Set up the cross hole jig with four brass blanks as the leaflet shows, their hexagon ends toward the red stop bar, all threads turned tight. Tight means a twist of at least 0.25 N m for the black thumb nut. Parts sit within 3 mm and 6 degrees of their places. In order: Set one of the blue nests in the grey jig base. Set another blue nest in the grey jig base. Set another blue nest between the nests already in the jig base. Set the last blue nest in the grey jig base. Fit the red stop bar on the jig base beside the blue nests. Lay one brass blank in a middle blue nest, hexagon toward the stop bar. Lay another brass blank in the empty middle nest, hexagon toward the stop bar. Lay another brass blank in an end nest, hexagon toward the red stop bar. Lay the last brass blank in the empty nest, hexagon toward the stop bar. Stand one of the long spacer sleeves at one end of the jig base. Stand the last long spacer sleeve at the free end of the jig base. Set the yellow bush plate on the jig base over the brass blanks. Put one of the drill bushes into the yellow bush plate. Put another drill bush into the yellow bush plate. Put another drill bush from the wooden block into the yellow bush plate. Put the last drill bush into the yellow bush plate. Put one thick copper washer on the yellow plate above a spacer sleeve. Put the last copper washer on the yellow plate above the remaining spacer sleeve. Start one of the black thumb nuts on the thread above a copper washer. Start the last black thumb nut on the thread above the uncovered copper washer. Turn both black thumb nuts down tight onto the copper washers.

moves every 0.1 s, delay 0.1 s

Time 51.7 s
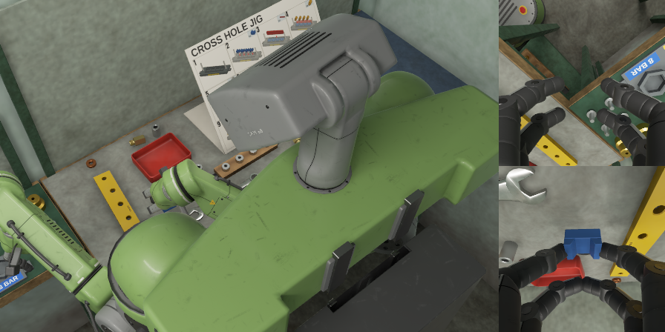C552 R448781439469583545418500443027t518480646i518523646m482505640r482495641e539752391 L390766386501600504400500506035t518526647i518475646m482475646r482525646e450730343

L492499481
L497499492
hold
Le505488498
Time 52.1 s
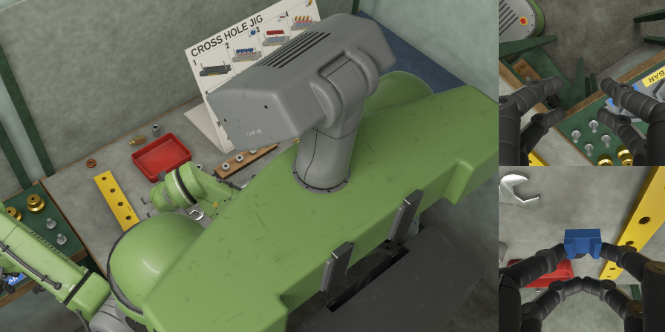C552 R448781437466584543421500439027t518480646i518523646m482505640r482495641e540752391 L385766377501600500400501499035t518526647i518475646m482475646r482525646e448728341

Le505488498
hold
Le503495499
Le504491498 B495494500
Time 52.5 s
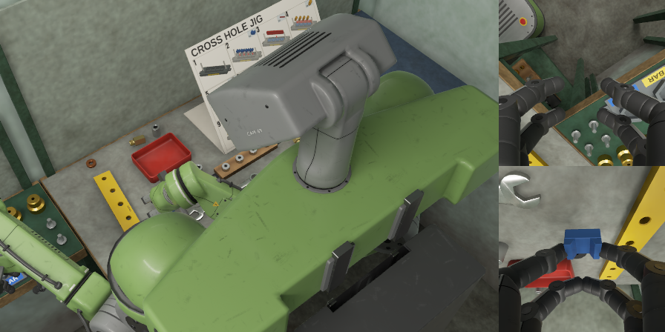C552 R448781437466584543421500439027t518480646i518523646m482505640r482495641e540752391 L385766377501600500400501500035t518526647i518475646m482475646r482525646e448728341

Le504490498 B486485500
Le503494499 B476474500
Le502494499 B469465500
Re497501501 Le500495500 B463458500
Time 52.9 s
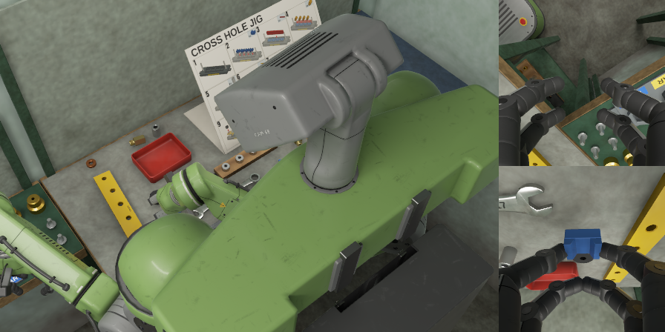C552 R457781437467584543421500439027t518480646i518523646m482505640r482495641e553752389 L394767377501600500400501500035t518526647i518475646m482475646r482525646e463727339

L505497500500499501500 B460455500
L501499500 B460455500
L498501500500500500500 B463459500
B468464500
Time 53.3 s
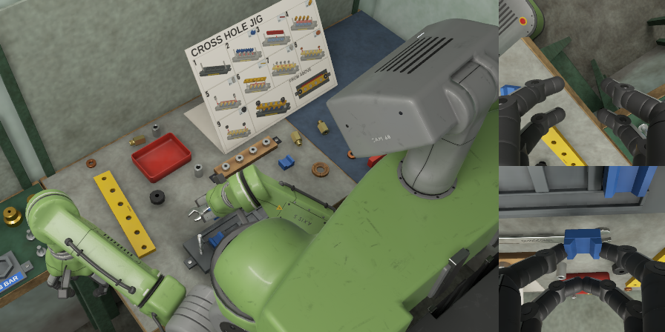C552 R485780435466584543421500439027t518480646i518523646m482505640r482495641e578752388 L422765375500600500400500499035t518526647i518475646m482475646r482525646e488725338

L497502499 B475473500
B484482500
B493493500
hold
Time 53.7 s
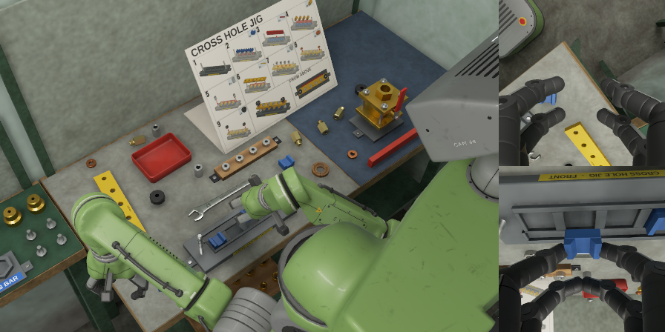C552 R498780434466583543421499439027t518480646i518523646m482505640r482495641e589752387 L436765374499600500400499499035t518526647i518475646m482475646r482525646e499726337

hold
hold
hold
hold
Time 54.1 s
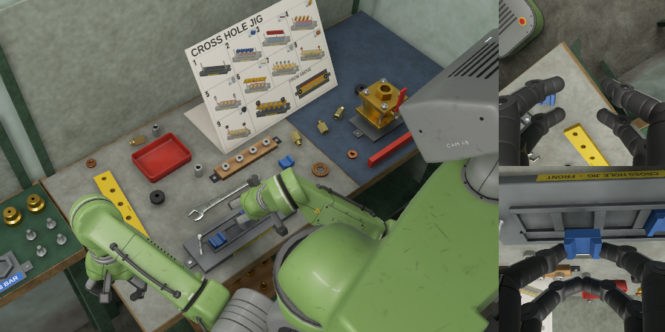C552 R496781434467584543421500439027t518480646i518523646m482505640r482495641e589752387 L434767374501600500400501499035t518526647i518475646m482475646r482525646e499725337

hold
hold
hold
hold
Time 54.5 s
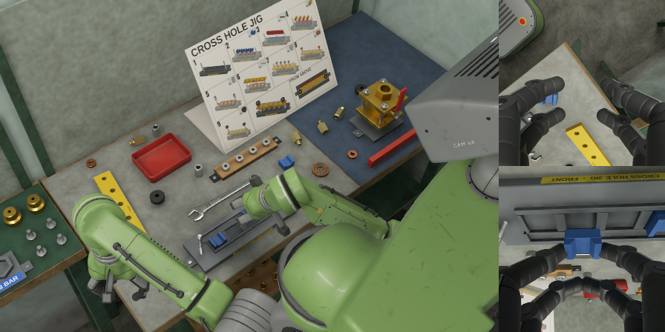C552 R498780434466584543421500439027t518480646i518523646m482505640r482495641e589752387 L436766374500600500400500499035t518526647i518475646m482475646r482525646e499725337

R500506500
R501511500
R502508500
hold
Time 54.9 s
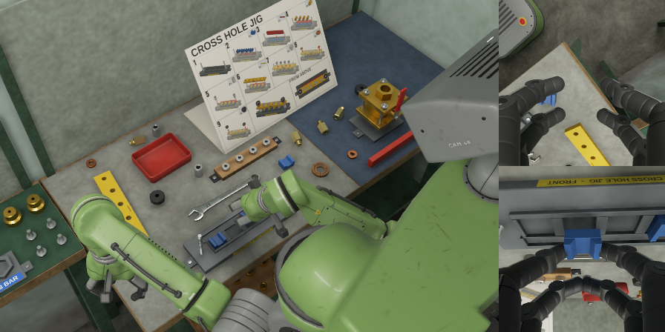C552 R497783434467584543421500439027t518480646i518523646m482505640r482495641e590753387 L435766374500600500400500499035t518526647i518475646m482475646r482525646e499725337

hold
hold
R500500502490500491500
R499501504482500484500
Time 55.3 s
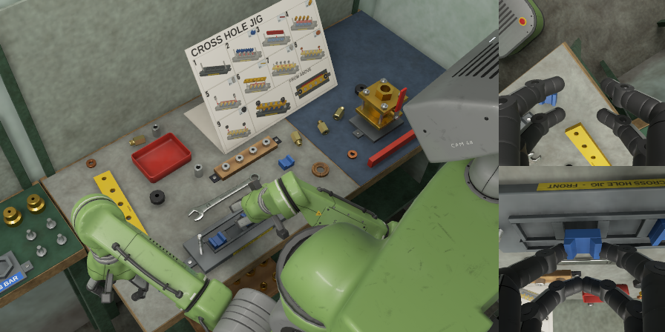C552 R498785434468585542421500439027t518480646i518523646m482505640r482495641e587752388 L435766374500600500400500499035t518526647i518475646m482475646r482525646e499725337

R498501503486500488500
R500503501494500496500
R502505499
R502504500
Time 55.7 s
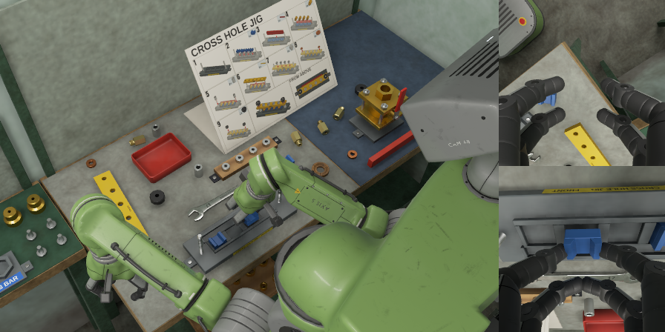C552 R497786435480594527421501439027t518480646i518523646m482505640r482495641e579749392 L435766374500600500400500499035t518526647i518475646m482475646r482525646e499725337

R500503501
R499503503
R500503502504500503500
R502503499508500506500
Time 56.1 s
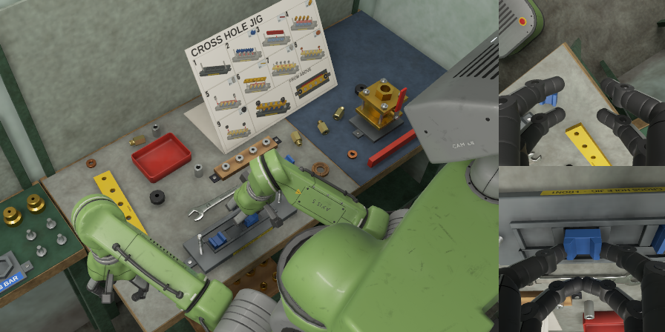C552 R497787436479594528421500439027t518480646i518523646m482505640r482495641e580750392 L436766373500600500400500499035t518526647i518475646m482475646r482525646e499725337

R504503497509500507500
R504503497509500506500
R504504497508500506500
R503504497507500505500
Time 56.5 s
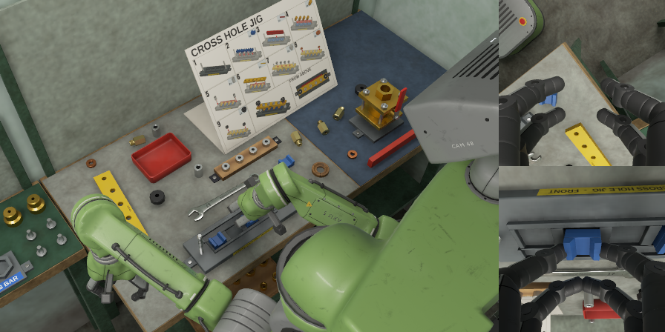C552 R497787435472588538421501439027t519480646i518523646m482505640r482495641e586752389 L436766373500600500400500499035t518526647i518475646m482475646r482525646e499725337

hold
hold
R502504499501500500500i500464484r500516491
hold
